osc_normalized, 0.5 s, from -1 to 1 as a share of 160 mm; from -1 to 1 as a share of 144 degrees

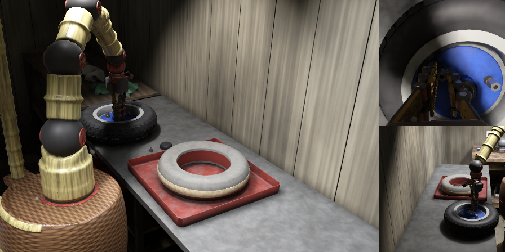R 538 322 113, -1 0 -100, -8 100 0, 16. Base. Camera -600 -960 849, 72 55 -42, 62 -78 3

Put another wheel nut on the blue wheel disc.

[-0.005, 0.000, -0.026, 0.001, 0.000, -0.042, 1.00, 0.000, 0.000, 0.000]
